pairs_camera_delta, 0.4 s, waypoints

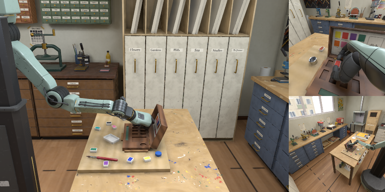R -8 177 1412, -2 58 81, 100 -1 4, 14, tips 23 33 129, 24 78 131, 8 54 76, -14 52 67. Base. Camera 713, 1 -94 -35

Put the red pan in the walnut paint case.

position x=+0 y=+6 z=+2 rotation rx=-0.2 ry=+0.3 rz=-0.3 grip=-14 thumb thumb_x=+0 thumb_y=+4 thumb_z=-1 index index_x=+1 index_y=-5 index_z=-2 middle middle_x=+0 middle_y=-1 middle_z=+1 ring ring_x=+0 ring_y=+0 ring_z=+0 | base forward=+0 left=+0 turn_left=+0.0
